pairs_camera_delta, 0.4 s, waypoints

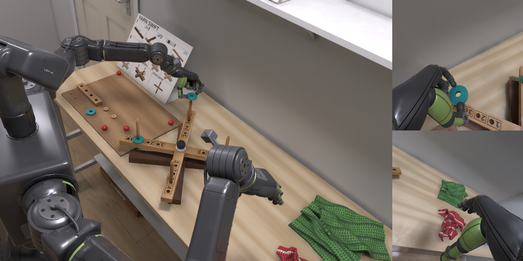R 126 168 808, -9 73 67, 89 -24 39, 96, tips 15 -12 123, 21 106 124, 4 106 125, -13 107 122, -28 104 102. L -17 -132 1350, 13 91 39, -84 31 -45, 22, tips 17 -21 107, 17 -72 108, 6 -45 63, -10 -42 56, -22 -41 51. Base. Camera 1023, 9 -73 -67

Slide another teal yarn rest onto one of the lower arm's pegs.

R: position x=+0 y=+0 z=+0 rotation rx=+0.0 ry=+0.0 rz=+0.0 | L: position x=+0 y=+4 z=+4 rotation rx=+2.7 ry=-0.1 rz=+0.5 grip=-15 thumb thumb_x=+0 thumb_y=-5 thumb_z=-1 index index_x=+0 index_y=+5 index_z=-1 middle middle_x=+0 middle_y=+0 middle_z=+0 ring ring_x=+0 ring_y=+0 ring_z=+0 little little_x=+0 little_y=+0 little_z=+0 | base forward=+0 left=+0 turn_left=+0.0
